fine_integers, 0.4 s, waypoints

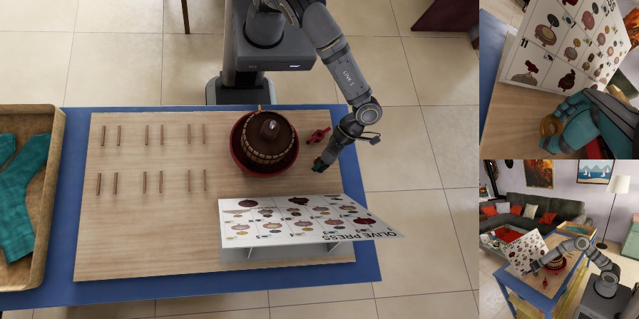R 564 133 881, 1 -1 -100, 71 -70 2, 35, tips 13 11 104, 18 58 105, 4 59 106. Base. Camera 793 -212 1692, -30 11 -95, 8 99 9
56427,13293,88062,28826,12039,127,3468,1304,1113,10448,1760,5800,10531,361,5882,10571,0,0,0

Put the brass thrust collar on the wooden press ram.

56375,13404,88309,28825,12046,110,1968,1311,2427,10246,1764,5031,10358,358,5299,10373,3,1,0
